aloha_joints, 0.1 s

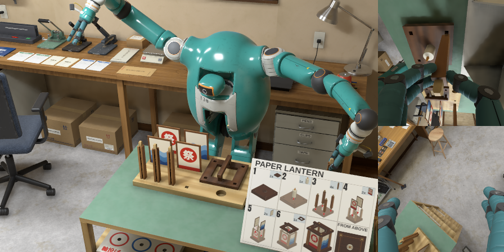R joints 42 120 1 97 -82 87 -25, 405 -522 525, 59 -29 -75, -68 -68 -28, 126, tips 0 -75 146, 12 74 147, -12 74 147. L joints 90 74 -102 24 -45 104 -34, 454 578 218, -9 -36 -93, 100 -6 -8, 13, tips 0 15 144, 12 -15 146, -12 -16 146. Torso joints 481. Base. Camera 1924 715 1221, -78 -37 -51, -41 91 -3
[1.577, 1.289, -1.782, 0.424, -0.784, 1.809, -0.589, 0.11, 0.000, 0.015, 0.144, 0.012, -0.015, 0.146, -0.012, -0.016, 0.146, 0.728, 2.094, 0.017, 1.688, -1.437, 1.524, -0.444, 1.00, 0.000, -0.075, 0.146, 0.012, 0.074, 0.147, -0.012, 0.074, 0.147, 0.481, 0.000, 0.000, 0.000]

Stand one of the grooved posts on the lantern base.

[1.603, 1.419, -1.781, 0.642, -0.769, 1.710, -0.405, 0.00, 0.000, -0.006, 0.134, 0.012, 0.005, 0.137, -0.012, 0.007, 0.135, 0.728, 2.092, 0.017, 1.689, -1.439, 1.526, -0.444, 1.00, 0.000, -0.075, 0.146, 0.012, 0.074, 0.147, -0.012, 0.074, 0.147, 0.482, 0.000, 0.000, 0.000]
